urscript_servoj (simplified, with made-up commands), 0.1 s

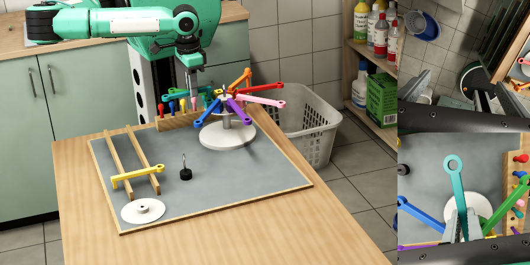R joints 107 39 -101 109 -79 85 -14, 539 -147 1038, 1 0 -100, -99 12 -1, 13. L joints 131 52 -108 91 -65 104 -142, 568 348 1238, 0 0 -100, 0 -100 0, 110. Torso joints 626. Base. Camera 2109 -820 1794, -81 35 -46, 44 89 -9
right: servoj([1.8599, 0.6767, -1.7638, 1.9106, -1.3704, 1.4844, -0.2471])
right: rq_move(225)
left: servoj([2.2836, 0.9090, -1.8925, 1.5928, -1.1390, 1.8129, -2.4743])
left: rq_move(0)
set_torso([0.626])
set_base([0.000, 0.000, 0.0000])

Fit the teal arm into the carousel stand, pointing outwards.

right: servoj([1.8564, 0.6797, -1.7640, 1.9126, -1.3739, 1.4777, -0.2426])
right: rq_move(255)
set_base([0.000, 0.000, 0.0004])
